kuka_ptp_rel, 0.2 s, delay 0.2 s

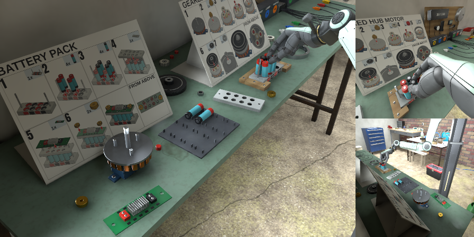R joints -8 6 91 37 -59 5, 600 235 82, -9 63 -77, 99 15 1, 6, tips 20 39 148, 21 74 150, 8 54 76, -14 52 67. Torso joints 745. Base. Camera -537 393 642, 79 12 -60, 14 -99 -1

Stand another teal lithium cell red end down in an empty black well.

GRIP(8.0)
